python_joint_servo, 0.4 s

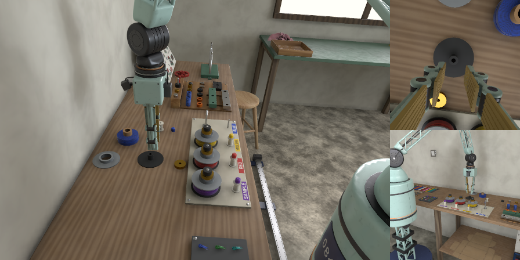R joints 37 48 116 -3 17 -35, 569 -417 84, -2 -1 -100, 1 -100 1, 36. Torso joints 228. Base. Camera 435 312 610, 0 -84 -55, -100 -4 6
arm.servo_j([0.651, 0.830, 2.028, -0.055, 0.293, -0.607])
arm.gripper.move(0.036)
torso.move(0.228)
base.move(0.000, 0.000, 0.000)

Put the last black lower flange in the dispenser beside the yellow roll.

arm.servo_j([0.646, 0.864, 2.016, 0.021, 0.260, -0.670])
